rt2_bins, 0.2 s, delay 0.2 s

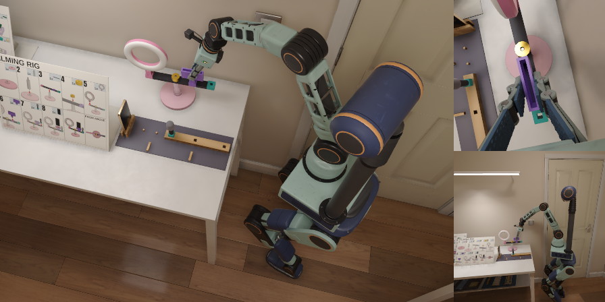R 590 -4 165, 34 15 -93, 42 -91 0, 16. Base. Camera -65 740 1511, 25 -37 -89, -81 -59 2

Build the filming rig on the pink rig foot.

0 128 128 128 128 128 128 187 128 128 128
